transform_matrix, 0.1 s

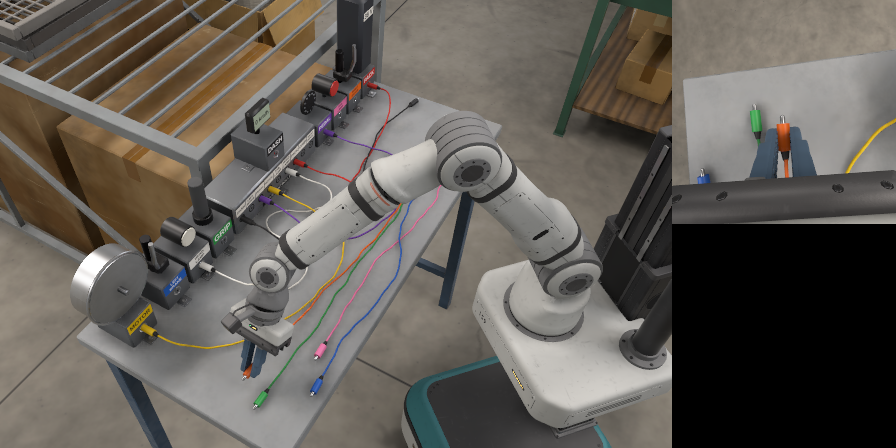R 678 -24 895, 33 26 -91, 62 -78 0, 12. Base. Camera 711 588 1956, -21 -63 -75, -95 31 0
matrix: 0.710 0.623 0.328 0.678 0.568 -0.782 0.257 -0.024 0.416 0.004 -0.909 0.895; gripper: 0.012
base: 0.000 0.000 0.000

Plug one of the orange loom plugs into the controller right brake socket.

matrix: 0.769 0.531 0.355 0.670 0.484 -0.847 0.218 -0.060 0.417 0.004 -0.909 0.928; gripper: 0.000
base: 0.000 0.000 0.001
